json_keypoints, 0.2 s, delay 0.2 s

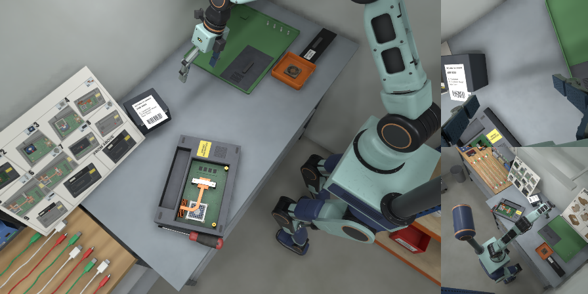R 643 95 125, 17 29 -94, -7 -95 -30, 138. Base. Camera 177 574 884, 27 -36 -89, -79 -61 0
{"arm": {"points": [622.0, 60.4, 238.0, 648.6, 170.1, 149.1, 637.4, 20.0, 101.0]}, "base": [0.0, 0.0, 0.000]}

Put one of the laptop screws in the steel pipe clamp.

{"arm": {"points": [655.2, 146.3, 223.2, 708.1, 256.0, 147.0, 667.8, 117.3, 83.0]}, "base": [0.1, 0.1, 0.000]}
